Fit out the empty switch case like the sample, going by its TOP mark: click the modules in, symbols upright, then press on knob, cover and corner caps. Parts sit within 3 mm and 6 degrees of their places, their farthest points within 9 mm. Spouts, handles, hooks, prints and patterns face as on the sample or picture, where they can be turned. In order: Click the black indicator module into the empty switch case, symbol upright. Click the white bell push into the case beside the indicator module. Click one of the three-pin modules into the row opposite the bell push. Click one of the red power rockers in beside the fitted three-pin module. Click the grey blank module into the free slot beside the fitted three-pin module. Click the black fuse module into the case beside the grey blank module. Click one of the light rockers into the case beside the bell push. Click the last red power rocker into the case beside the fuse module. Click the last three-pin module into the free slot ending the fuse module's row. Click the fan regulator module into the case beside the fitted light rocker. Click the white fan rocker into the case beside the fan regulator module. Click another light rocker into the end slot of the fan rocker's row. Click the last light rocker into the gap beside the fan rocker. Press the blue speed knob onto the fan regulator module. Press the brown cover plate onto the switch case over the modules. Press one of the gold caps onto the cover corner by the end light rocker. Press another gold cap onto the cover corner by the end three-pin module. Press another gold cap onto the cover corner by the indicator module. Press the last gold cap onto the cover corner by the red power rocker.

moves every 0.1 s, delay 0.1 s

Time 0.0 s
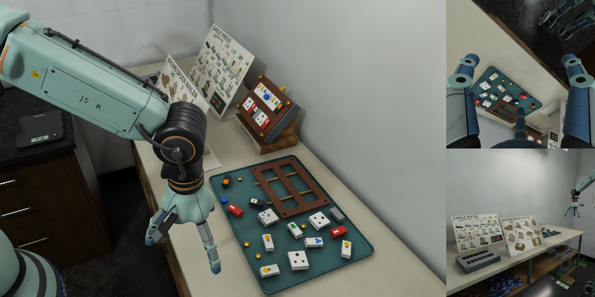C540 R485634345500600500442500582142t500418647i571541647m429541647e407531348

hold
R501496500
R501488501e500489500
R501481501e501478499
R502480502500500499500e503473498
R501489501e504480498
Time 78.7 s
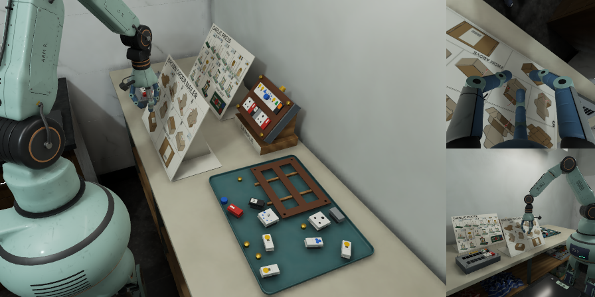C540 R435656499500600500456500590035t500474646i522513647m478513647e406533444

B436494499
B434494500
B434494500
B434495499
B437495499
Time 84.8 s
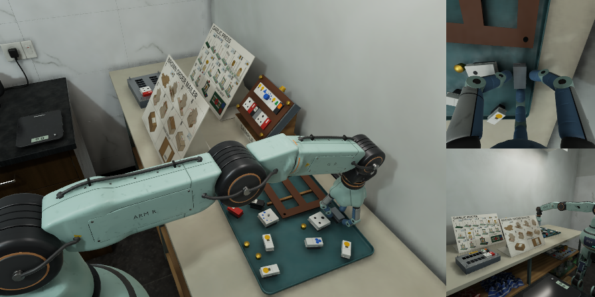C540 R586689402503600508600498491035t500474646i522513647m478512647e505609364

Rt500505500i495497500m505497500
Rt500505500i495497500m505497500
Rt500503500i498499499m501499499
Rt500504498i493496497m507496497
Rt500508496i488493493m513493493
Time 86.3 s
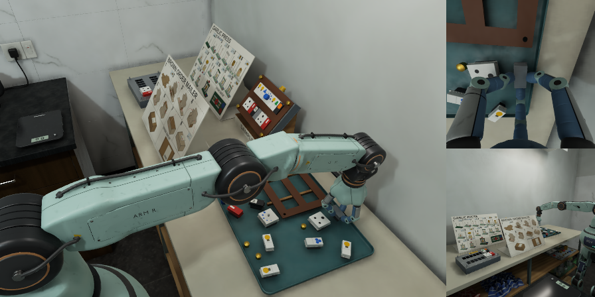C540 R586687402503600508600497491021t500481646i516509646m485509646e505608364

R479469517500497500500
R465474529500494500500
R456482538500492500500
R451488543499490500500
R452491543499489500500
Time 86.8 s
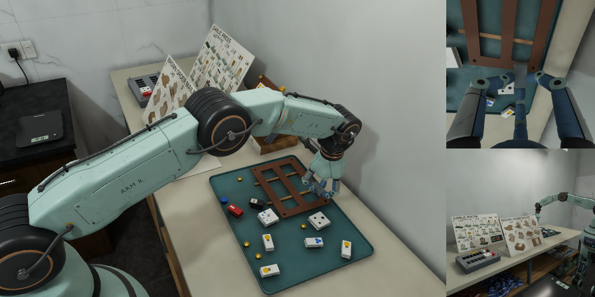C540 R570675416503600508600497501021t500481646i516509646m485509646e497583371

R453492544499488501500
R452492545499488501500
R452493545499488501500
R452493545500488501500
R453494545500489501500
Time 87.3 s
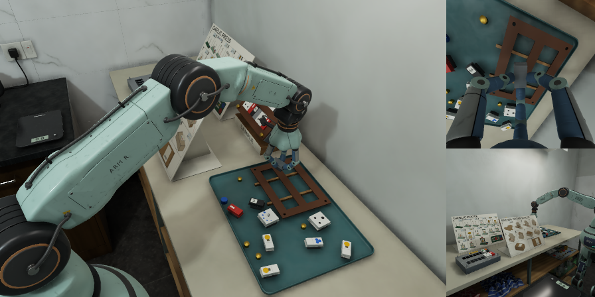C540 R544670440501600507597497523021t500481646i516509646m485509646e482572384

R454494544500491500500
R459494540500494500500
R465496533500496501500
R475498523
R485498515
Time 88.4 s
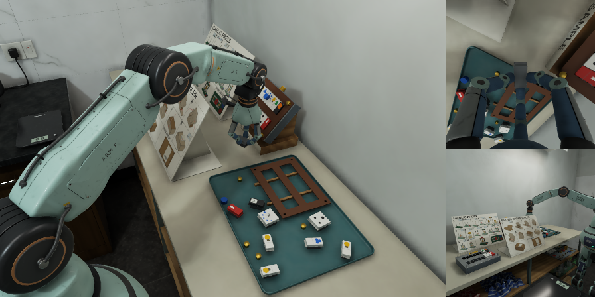C540 R519667464499600506594498535021t500481646i516509646m485509646e469572397

B512501500
R500500502 B522502500
B531503500
B539503500
B547503500
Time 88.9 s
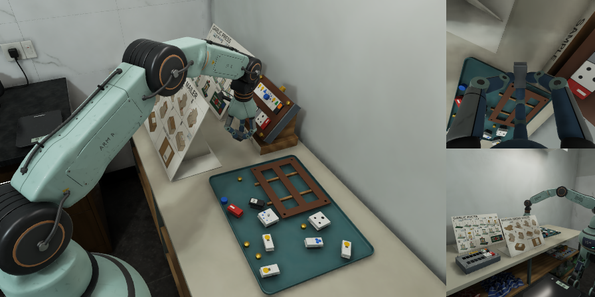C540 R515667474499600507594498535021t500481646i516509646m485508646e465572405

B553504501
B558505501
B563505500
B566505500
B568505500
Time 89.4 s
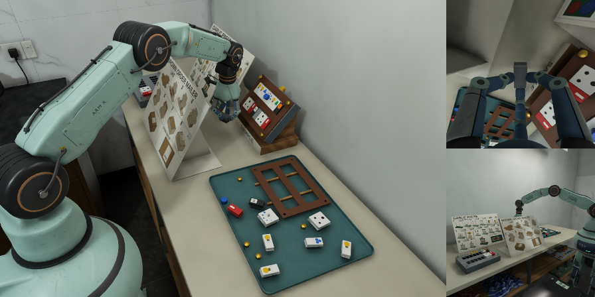C540 R503667503499600507594498535021t500481646i516509646m485508646e454572432

B568505501
B568505501
B568506500
B565505500
B562505500
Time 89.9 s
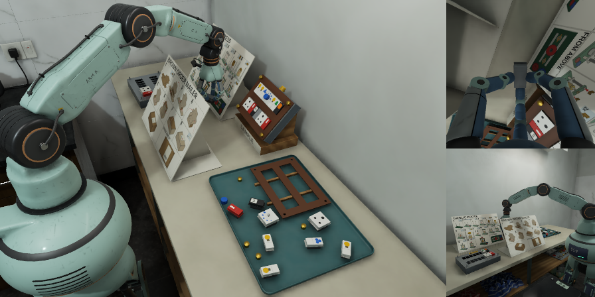C540 R489667538499600506594498535021t500481646i516509646m485508646e440572467

B557504501
B550504500
B543503500
B536503500
B528502500
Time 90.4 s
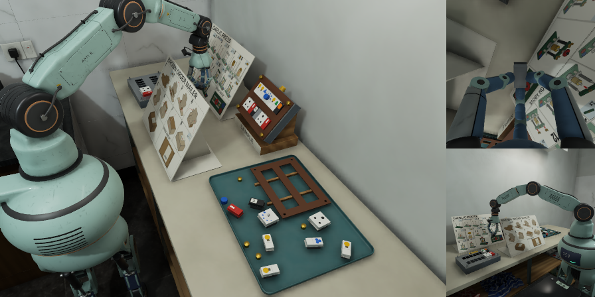C540 R478667564500600506593498535021t500481646i516509646m485508646e428573494

B519502500
B510501500
hold
hold
hold
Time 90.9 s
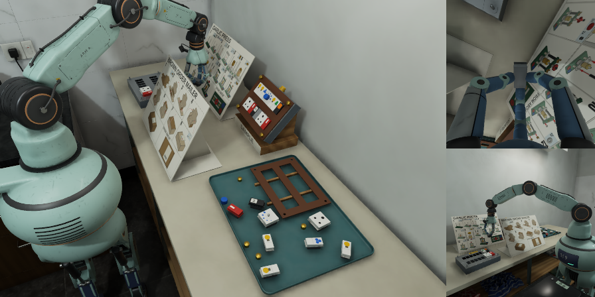C540 R475667570499600506593498535021t500481646i516509646m485508646e425573503

Rt500513494i485489491
hold
hold
hold
R493499503500498500500
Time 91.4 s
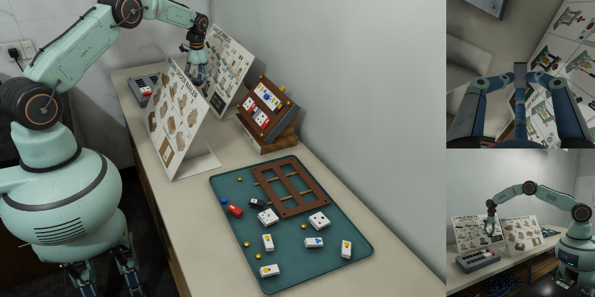C540 R475667570499600506593498536021t500481646i516509646m485508646e425572502

R483499507500494500500
R469498512500487500500
R456498516499479501500
R447499519499471501500
R443500520500465501500
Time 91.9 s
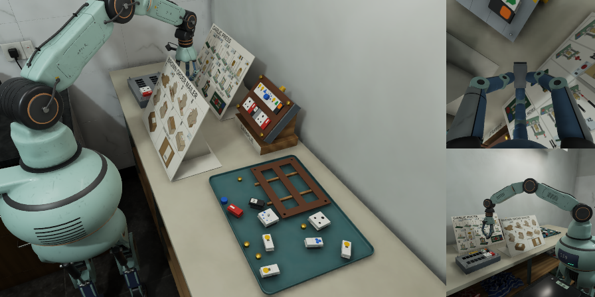C540 R460666576497600505582499557021t500481646i516509646m485508646e419570505

R444502519501464502500
R445504518501464502500
R443507518501464502500
R442511517501466502500
R447515513501474502500
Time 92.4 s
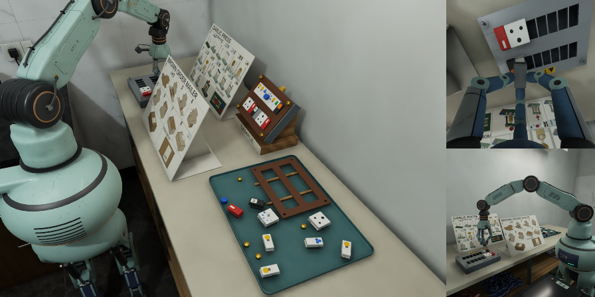C540 R428669587492600503528499596021t500481646i516509646m485508646e405568511

R458517508501483502500
R471516504
R484512502500498501500
R493506500
hold
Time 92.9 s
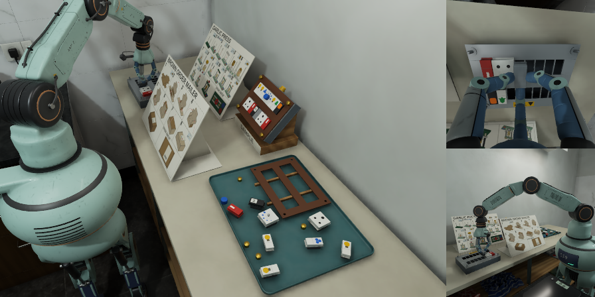C540 R411677590489599501506499600021t500481646i516509646m485508646e396572516

R500499500501500500500
hold
hold
hold
R500501500500500499500
R500503500
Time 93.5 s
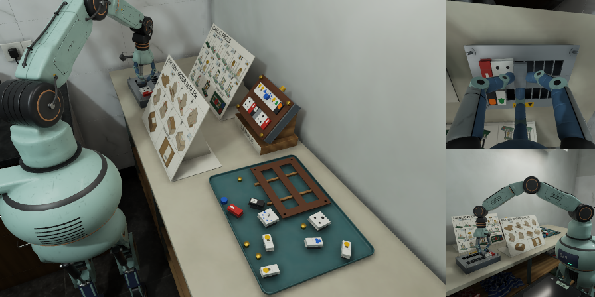C540 R411676590489599502506498600021t500481646i516509646m485508646e396571515

R500505501501499498500
R501506501501499498500
R501508501
R500509500500500499500
R500507500
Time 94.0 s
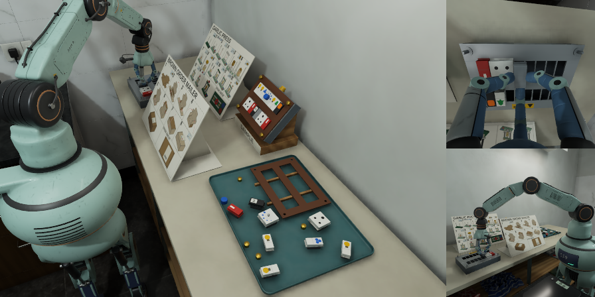C540 R411679591492600503505497600021t500481646i516509646m485508646e395572516

R500504500
R500502500
Rt501514494m514490492
hold
hold
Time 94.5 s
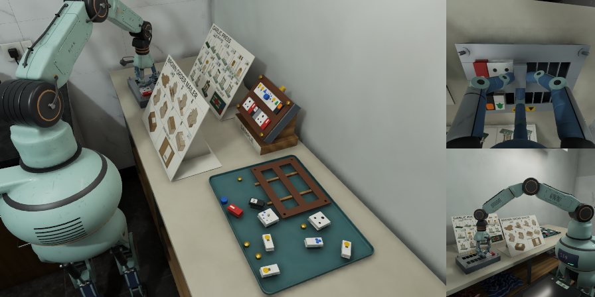C540 R411681591493600503505497600021t500481646i516508646m485508646e395573517

Rt500507497i493494496m507495496
Rt500501500i500500501m500501500
Rt500498500i502501500m498501500
Rt500496500i503502500m497502500
Rt500496499i503502499m497502499
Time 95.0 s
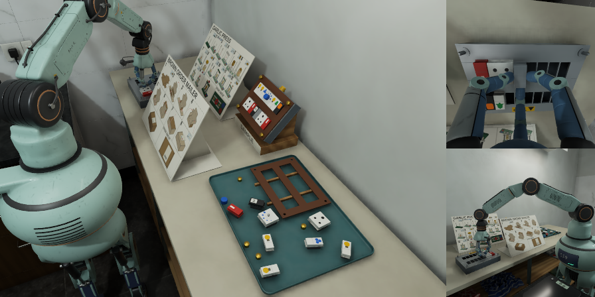C540 R411681591493600503505497600024t500479646i518509647m483509646e395573517

Rm497502500
Rt500499500i503502500m496502500
Rm497502501
R500495500t500499501
R500485500
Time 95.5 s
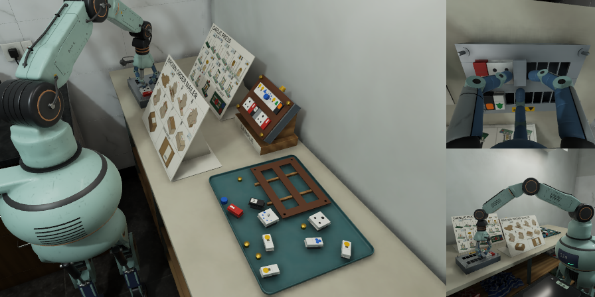C540 R411681591493600503505497600033t500475646i522512646m479511646e395573517

R499483500499505499500i500501500m499501500
R496490501498515498500
R494498502498522497500t500504499i496498499m505498499
R494500502498524497500t500515494i482490491m519489491
R495500502498524497500t500506498i494496497m507496497
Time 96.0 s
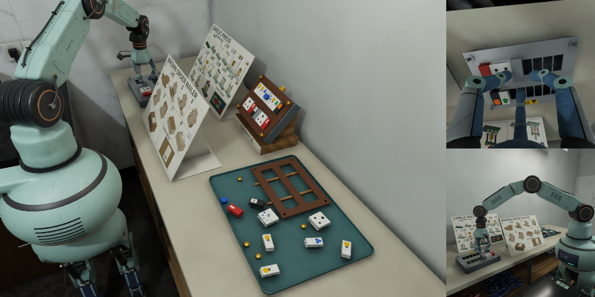C540 R410676591496600502524499597034t500475646i522512646m478512646e393570516

R495500502498524497500t500516493i480489489m519489489
R495500501498519498500t500497502i504502503m497502503
Rt500507497i491495496m510494495
R500500500500502500500t500496503i503502504m497502504
Rt500493504i509505505m490506505
